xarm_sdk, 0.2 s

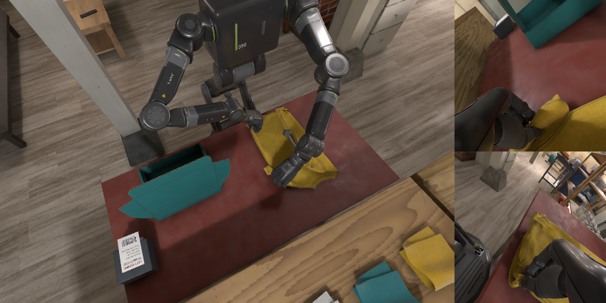R 236 -72 16, -1 -2 -100, 7 100 -2, 0, tips 14 41 125, 21 51 126, 2 49 125, -12 47 122, -28 49 110. L 522 -106 16, 0 2 -100, -14 99 2, 0, tips 17 -38 125, 23 -54 126, 4 -48 126, -12 -47 122, -27 -49 109. Base. Camera 774 -422 932, -45 18 -88, 44 90 -5
right.set_servo_cartesian([235.6, -71.8, 16.5, -179.1, -0.3, 176.0])
right.set_gripper_position(0)
right.move_thumb(14.1, 40.6, 125.4)
right.move_index(21.2, 51.2, 125.9)
right.move_middle(1.8, 48.8, 125.1)
right.move_ring(-12.4, 47.2, 121.9)
right.move_little(-28.0, 48.8, 109.6)
left.set_servo_cartesian([521.6, -105.8, 16.4, 178.9, 0.0, -172.0])
left.set_gripper_position(0)
left.move_thumb(17.0, -38.4, 125.4)
left.move_index(23.4, -53.7, 126.2)
left.move_middle(3.8, -47.5, 125.9)
left.move_ring(-12.4, -46.6, 121.8)
left.move_little(-27.2, -48.5, 109.4)
base.move(0.0, 0.0, 0.0)

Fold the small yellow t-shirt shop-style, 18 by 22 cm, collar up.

right.set_servo_cartesian([235.8, -70.5, 16.6, -179.1, -0.3, 175.9])
right.move_thumb(19.3, 79.8, 104.8)
right.move_index(18.9, 30.1, 115.9)
right.move_middle(4.4, 39.7, 120.5)
right.move_little(-27.8, 49.6, 109.6)
left.set_servo_cartesian([521.3, -103.8, 16.1, 178.8, 0.0, -172.0])
left.move_thumb(19.5, -77.3, 104.8)
left.move_index(18.7, -32.5, 116.0)
left.move_middle(5.6, -36.8, 119.7)
left.move_little(-27.1, -48.5, 109.4)
